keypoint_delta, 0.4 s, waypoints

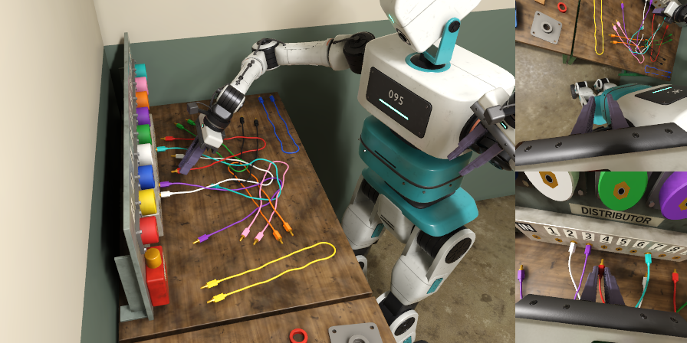R -215 875 1034, -55 83 -12, -21 0 98, 14. L 420 614 742, -23 91 34, -48 -41 77, 28. Base. Camera 953, 0 65 76, 100 0 0

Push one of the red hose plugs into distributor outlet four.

R486507499496500512502500485 L500500500498498504503502497
